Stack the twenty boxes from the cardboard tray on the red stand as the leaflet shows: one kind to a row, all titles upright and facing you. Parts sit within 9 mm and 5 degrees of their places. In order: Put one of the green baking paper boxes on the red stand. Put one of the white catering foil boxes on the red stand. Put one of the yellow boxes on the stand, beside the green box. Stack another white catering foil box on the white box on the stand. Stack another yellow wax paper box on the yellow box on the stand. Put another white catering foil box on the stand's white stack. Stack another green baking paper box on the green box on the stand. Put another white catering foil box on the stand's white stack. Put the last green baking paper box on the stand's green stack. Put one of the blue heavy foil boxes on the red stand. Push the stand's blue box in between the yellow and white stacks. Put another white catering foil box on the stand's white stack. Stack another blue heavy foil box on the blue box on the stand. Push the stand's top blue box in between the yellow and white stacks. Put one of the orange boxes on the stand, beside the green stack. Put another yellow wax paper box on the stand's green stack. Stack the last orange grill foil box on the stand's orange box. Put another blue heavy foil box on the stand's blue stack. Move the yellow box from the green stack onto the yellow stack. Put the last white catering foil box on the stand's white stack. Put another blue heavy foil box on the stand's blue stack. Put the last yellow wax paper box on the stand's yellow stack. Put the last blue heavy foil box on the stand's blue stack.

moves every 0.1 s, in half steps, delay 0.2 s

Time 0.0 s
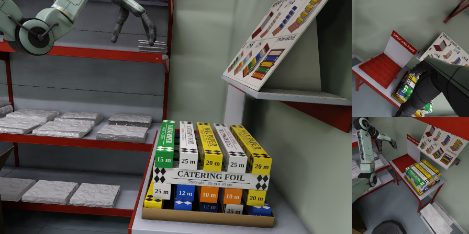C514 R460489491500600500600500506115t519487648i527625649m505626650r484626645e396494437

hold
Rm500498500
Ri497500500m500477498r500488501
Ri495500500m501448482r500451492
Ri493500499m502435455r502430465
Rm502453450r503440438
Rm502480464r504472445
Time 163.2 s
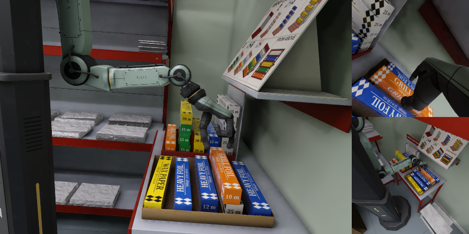C514 R542570444509598480600491498034t519519649i520593650m508552590r486549579e422517464

hold
R500500500
hold
R500504500
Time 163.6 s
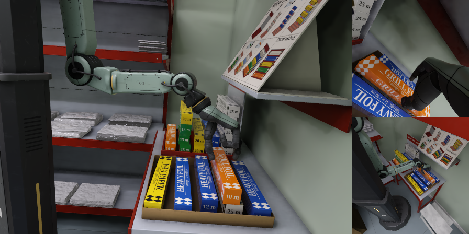C514 R544574435509597479600490498034t519519649i520593650m508552590r486549579e425517462

R501522502t500501500i500499500
R501540502500500497500
R501540502
R500530500
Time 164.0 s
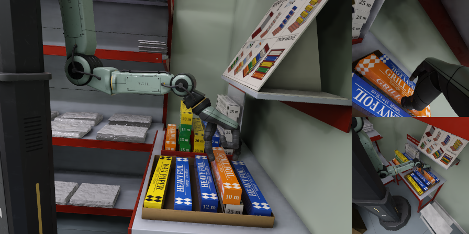C514 R544577435509597479600490498034t519519649i520593650m508552590r486549579e425517462

R500516500
hold
hold
hold
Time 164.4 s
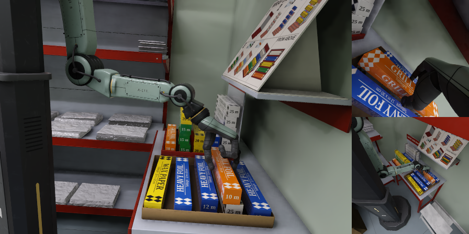C514 R545583435510597479599489498033t519520649i520592650m508552590r486549579e426517462

hold
Rt500501500i500498500
Rt500505500i500495500
hold
Rt500504500i500495500
Rt500504500i500495500
Rt500504500i499500500
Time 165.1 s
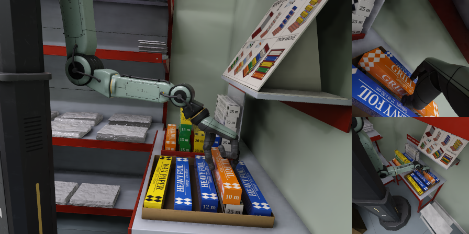C514 R545583435510597479599489498027t519524649i520589650m508552590r486549579e426517462

Rt500502499i500497499
Rt501507498i501491498m500500498r500500498
Rt501513497i502484497m500499496r500500496
Rt501516497i502483497
R501494502t501516497m500500496r500500496
R498476504m500500496r500500497
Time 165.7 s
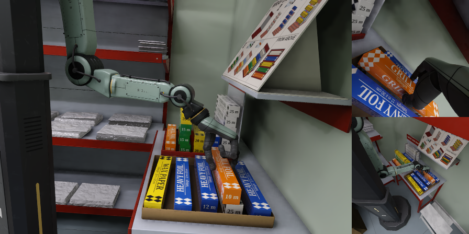C514 R545583435510597479599489498024t520526648i520585650m508552586r486549576e426517462

R493454510t501517497m500500496r500500497
R484428526m500500496r500501497
R473410541
R465404554t501516497m500500496r500501497
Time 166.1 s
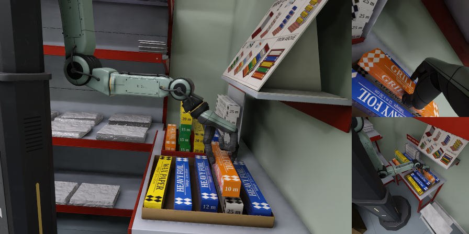C514 R543573438511597479599489498023t520526648i520585650m508552581r486549572e422517463

R461404562
R457406567m500501497r500501497
R454412573
R451420579500500500500
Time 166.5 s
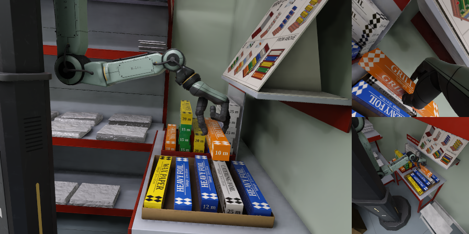C514 R535552451511597479599488498023t520526648i520585650m508552577r486550569e414517464

R447430584m500501499r500501499
R448444586500500500500
R452456584499500498500
R454470584499500498500
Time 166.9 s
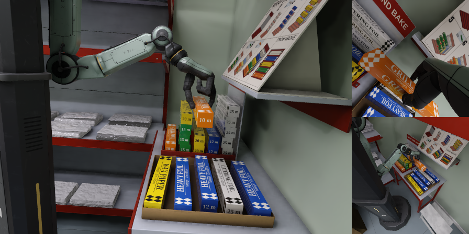C514 R523536469512597478599487498024t520526648i520585650m508554576r486551567e408517463

R458482582499500498500
R459488581500498497500
R461498580500498497500
R461506580499500496500
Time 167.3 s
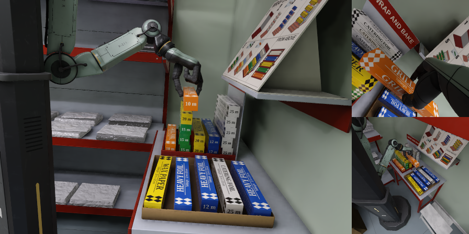C514 R515532484515596476599484498024t520526648i520585650m508554576r486551567e407517459

R463516583501500494500
R466526586501498494500
R465536589501498494500
R466550593501500492500
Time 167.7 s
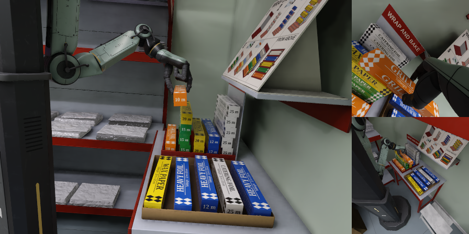C514 R506534504520595476598479499024t520526648i520585650m508554576r486551567e409517456

R467566595501500492500
R472580591503500493500
R479590584504498495500
R484600570504498495500
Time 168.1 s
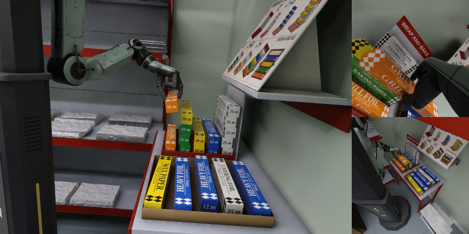C514 R499548525527593476596472498024t520526648i520585650m508554576r486551567e415517459

R490600559
R495588541
R499568526503500500500
R500536510
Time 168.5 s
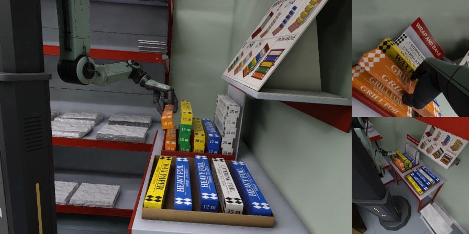C514 R497567537530593477595469498024t520526648i520585650m508554576r486551567e418517465

R500510503
hold
hold
R509502499501498492500
